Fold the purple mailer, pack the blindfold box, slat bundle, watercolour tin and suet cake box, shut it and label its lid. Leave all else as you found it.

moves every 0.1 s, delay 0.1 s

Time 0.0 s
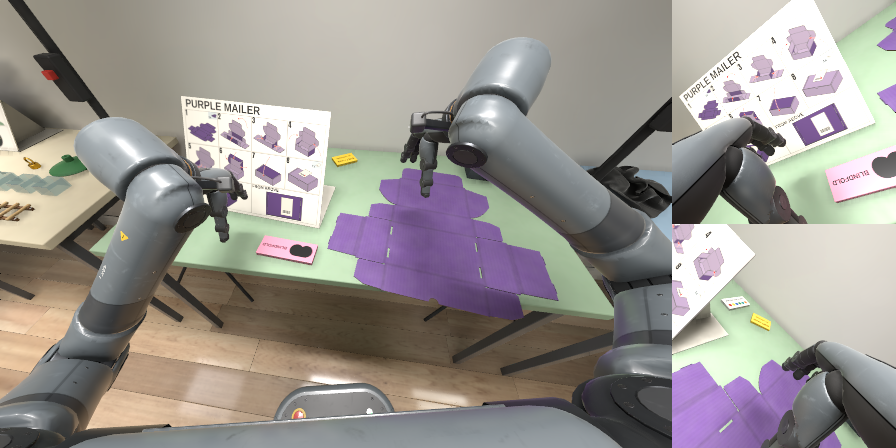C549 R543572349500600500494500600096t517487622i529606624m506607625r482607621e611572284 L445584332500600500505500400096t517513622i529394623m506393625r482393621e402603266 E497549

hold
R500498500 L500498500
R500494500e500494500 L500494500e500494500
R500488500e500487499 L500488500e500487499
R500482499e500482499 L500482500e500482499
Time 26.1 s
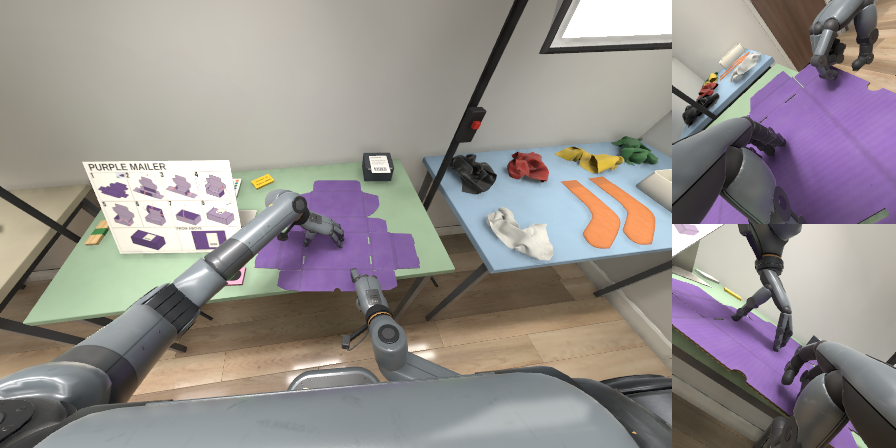C552 R517665318489589544491455589023t517519608i526574609m506544575r487540567e599610232 L490661357503600502400503496096t517513622i529394623m506393625r482393621e424606281 E496552

R501495513
R501490510e503498506 L501519500
R501486507499500500500
R501484508498500500500 L500519499
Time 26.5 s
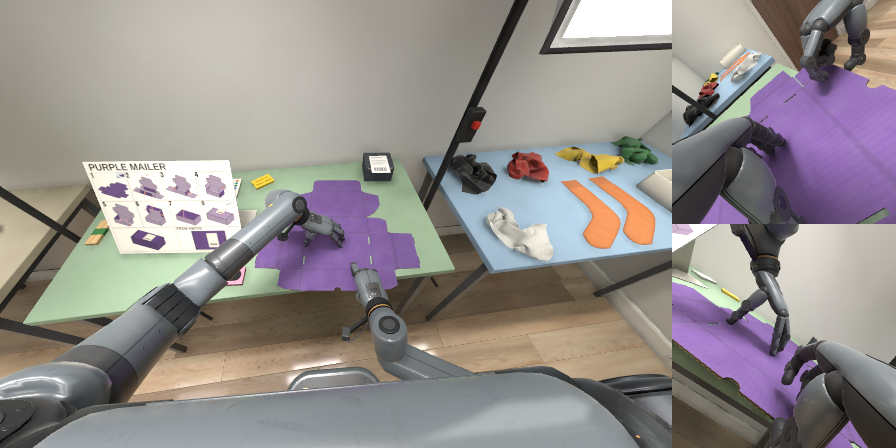C552 R517661322489590543491456589024t517518608i526574609m506544575r487540567e600610234 L490661357503600502400503496096t517513622i529394623m506392624r482393621e424606281 E496552

R501483509t500501499
R501482512499500500500
R500482515499500500500t500502498
R500484519498500500500t500503498 Lm500496501
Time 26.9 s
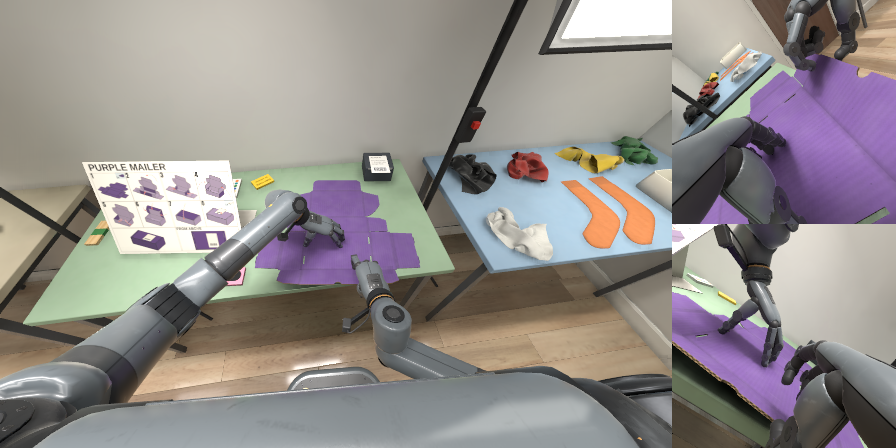C552 R517654324489590542491457590025t517517609i526574609m506544575r487540567e600610235 L490661357503600502400503495096t517513622i529394623m506391624r482393621e423606281 E496552

R501486523497500500500t500503498 L500520498
R501490527494501500500t500503498e499501524 Lm500497501
R501495529490501499500t500504498
R502499530484500498500 Lm500498502
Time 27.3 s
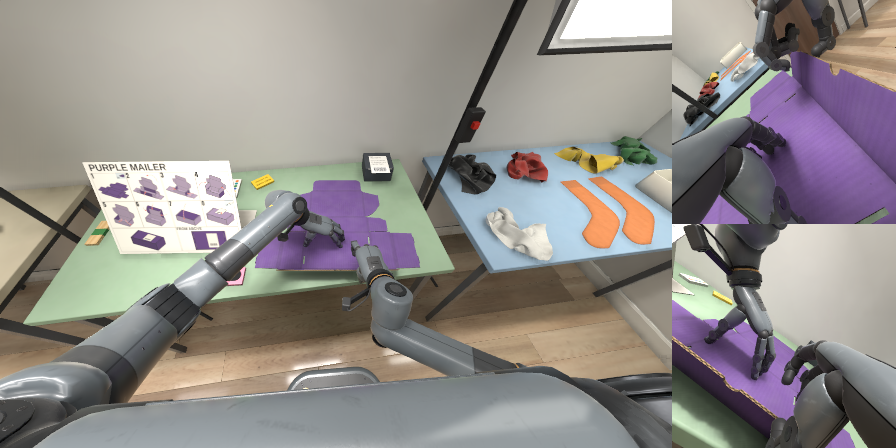C552 R517649332489593536491463593024t517518607i526574609m506544575r487540567e600610242 L490662358503600503400503495096t517513622i529394623m506391624r482393621e424606281 E496552

R502503530478500497500
R501507530478500497500t500502500 L500520499m500498502
R501510528481500498500
R502512526487500499500t500501501 Lm500499502
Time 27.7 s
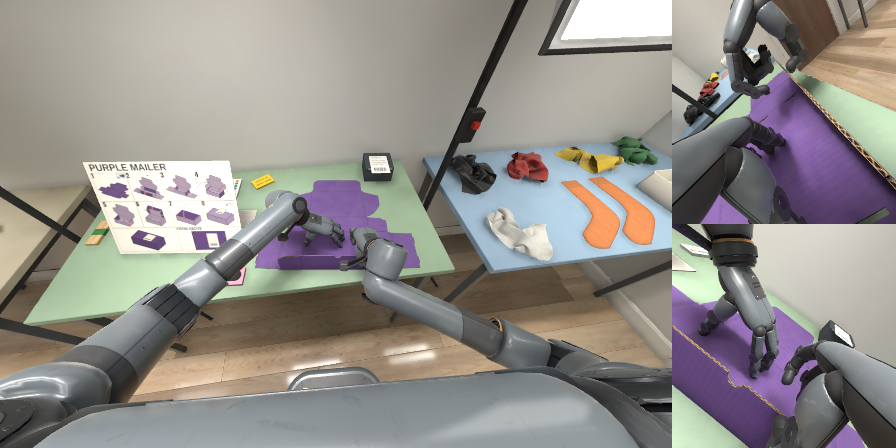C552 R517650342492599508490491599022t517520606i526574609m506544575r487540567e597610259 L490662357503600503400504495096t517513622i529394623m506391624r482393621e424606281 E496552

R502515524
R502518521498500500500t499500502
R502519517 Lm500500502
R501511509t499498502
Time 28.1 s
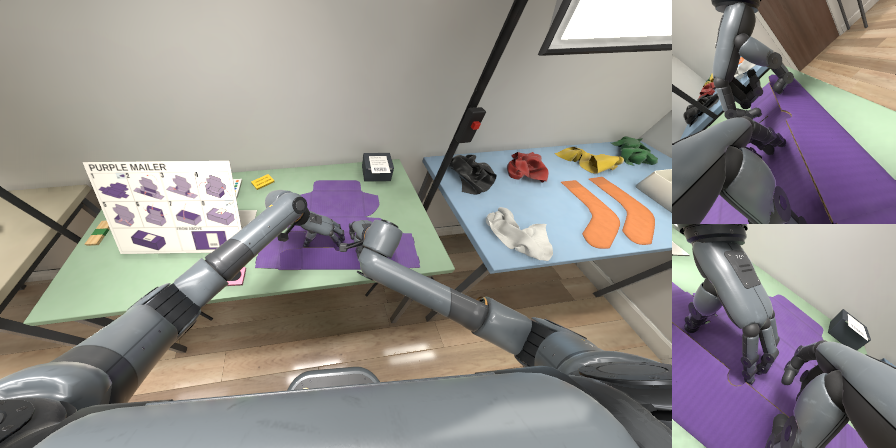C552 R517655351493600500490499599021t518522606i526574609m506544575r487540567e592610268 L490662357504600503400504495096t517513622i529394623m506391624r482393621e424606281 E496552

R501502499t499498502
R502494488501500500500t499498502e508499492
R501488478504500500500e513499484 Lm500501503
R501488471514501501500t500499501e515501466 Lt500499500
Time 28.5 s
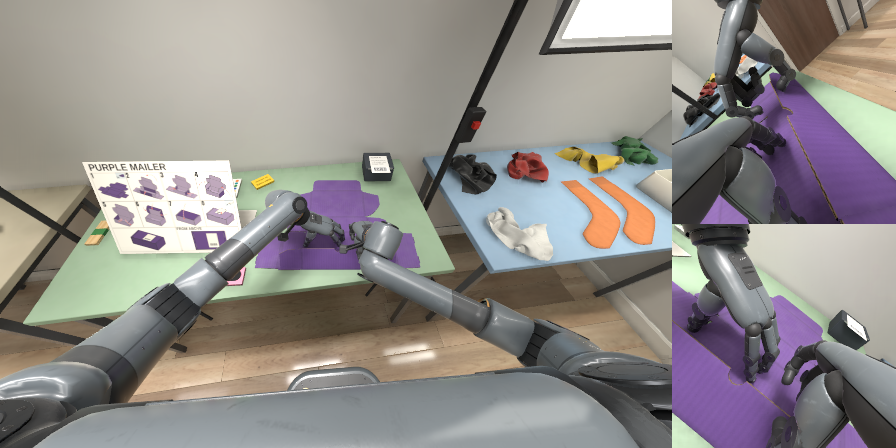C552 R517652347493600502490498599023t517519608i526574609m506544575r487540567e594610266 L490661357504600503400504496096t517513622i529394623m506392624r482393621e424606281 E496552

R502492468524500502500t500498501i500501500
R501495471522499502500
R500497478514497501500t500498499i500502500
R502497492499497498500t500498499i500503500 Lm500501502
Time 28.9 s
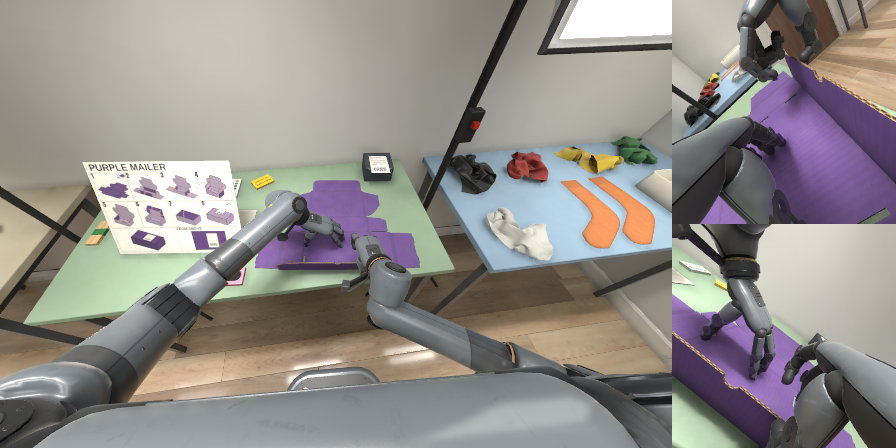C552 R517647334491595531489468594026t517517609i527575609m506544575r487540567e600610247 L490661358504600503400504495096t517514621i529394623m506392625r482393621e424606281 E496552

R503496501485496495500t501499499i500502500 Lt500498501
R503493506478495493500t500496502i500504502
R503493506478495493500 Lt500497501m500501502
R502495504485497495500t500497502i500503502 Lt500496501m500501502
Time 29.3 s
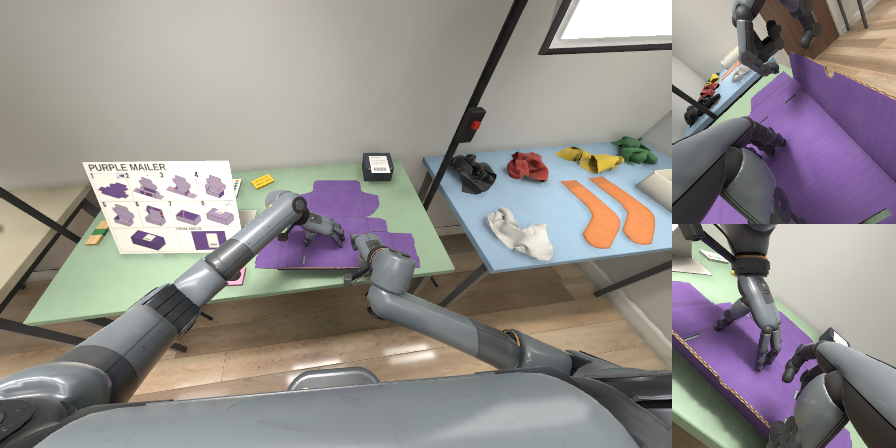C552 R519645333497599510482490598030t517514609i527578610m506544575r487540567e601608254 L490661357504600503400504496096t517514622i529394623m506392625r482393621e424606281 E496552

hold
Lm500502502
Lt500496501
Lt500496501
Lt500495501m500503503
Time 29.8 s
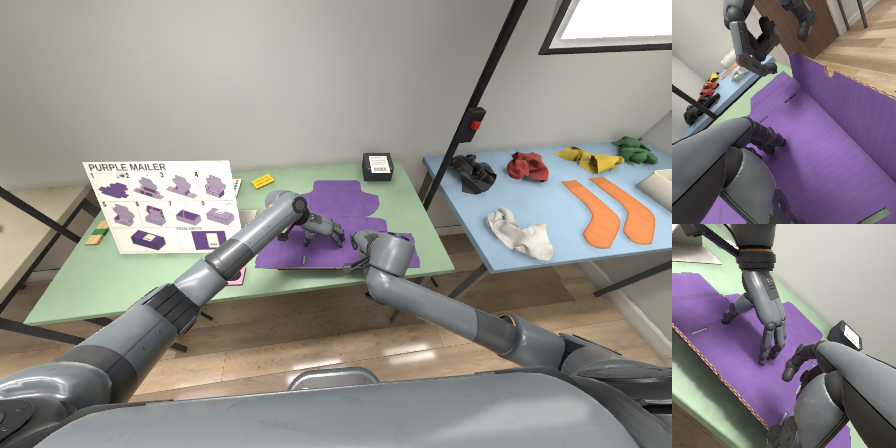C552 R519644332500600501480499598033t517512610i527580611m506544575r487540567e600608260 L490662357504600503400504496096t517513621i529394623m506392624r482393621e424606281 E496552

R500503504
R501504506 Lt500494501
Lm500504503
R501503505 Lt500495501
hold
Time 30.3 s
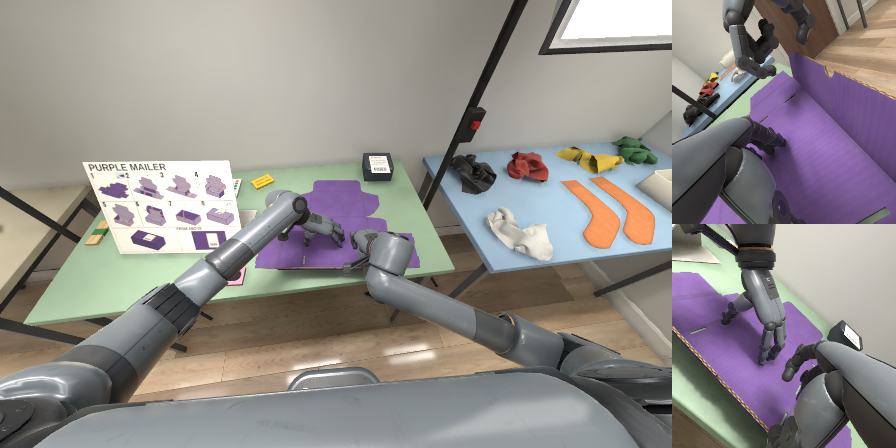C552 R519644333500600501480499598033t517512610i527580611m506544575r487540567e600608260 L490661357503600503400503496096t517511622i529394623m506391624r482393621e424606281 E496552

Lt500497500
Lm500505503
hold
hold
Lm500505503
hold
Lm500506503
hold
hold
Lt501498501
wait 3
